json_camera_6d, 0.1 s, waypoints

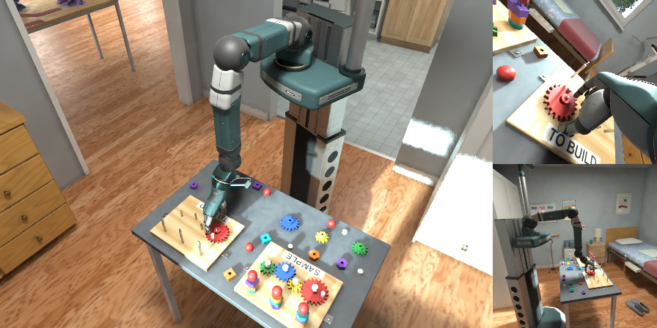R -107 206 1215, 2 74 67, -60 55 -58, 41, tips 15 8 124, 16 86 125, 7 44 74. Base. Camera 1020, -2 -74 -67
{"arm": {"position": [-0.107, 0.206, 1.215], "rotation": [0.801, 0.391, -0.454, -0.598, 0.549, -0.584], "gripper": 0.041, "thumb": [0.015, 0.008, 0.124], "index": [0.016, 0.086, 0.125], "middle": [0.007, 0.044, 0.074]}, "base": [0.000, 0.000, 0.000]}

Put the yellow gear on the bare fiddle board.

{"arm": {"position": [-0.102, 0.218, 1.213], "rotation": [0.806, 0.387, -0.448, -0.591, 0.552, -0.588], "gripper": 0.042, "thumb": [0.015, 0.008, 0.124], "index": [0.015, 0.086, 0.125], "middle": [0.007, 0.044, 0.074]}, "base": [0.000, 0.000, 0.001]}
